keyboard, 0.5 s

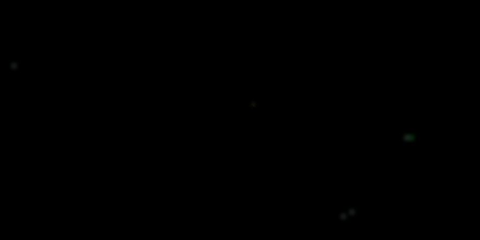R -507 647 731, -83 50 25, 1 -44 90, 80. L 147 916 708, 0 100 0, 92 0 39, 80. Camera 1028, 7 78 62, 100 -9 0

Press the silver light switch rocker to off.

R> d30 s7
